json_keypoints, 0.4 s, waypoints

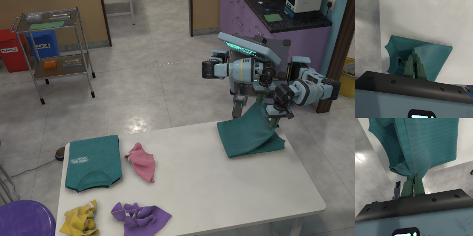R 401 47 976, 6 -12 -99, 41 -90 13, 8. L 582 134 972, 5 -12 -99, 42 -90 13, 6. Base. Camera 1956 75 2172, -72 -24 -65, -27 96 -5
{"right": {"points": [394.6, 61.7, 1095.2, 395.7, 59.6, 974.4, 407.1, 34.7, 978.1]}, "left": {"points": [575.2, 148.3, 1091.0, 587.3, 122.1, 973.7, 576.2, 145.6, 970.3]}, "base": [0.0, 0.0, 0.000]}

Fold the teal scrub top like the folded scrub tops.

{"right": {"points": [395.9, 59.7, 1095.0, 396.3, 58.8, 974.3, 407.5, 34.3, 977.5]}, "left": {"points": [576.6, 146.6, 1091.1, 588.1, 121.5, 973.5, 576.5, 146.0, 970.3]}, "base": [-5.6, 12.5, 0.000]}
